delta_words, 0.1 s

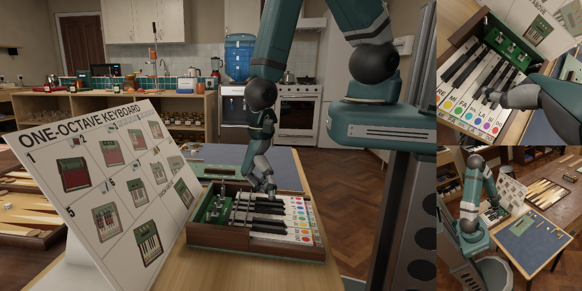R 134 286 586, 60 78 -19, -72 63 28, 0, tips 73 36 110, 21 44 120, 6 40 64. Base. Camera 341, 0 28 96, 100 1 0

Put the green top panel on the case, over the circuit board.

R up 13 away 2t507504496m500500501 B500500500
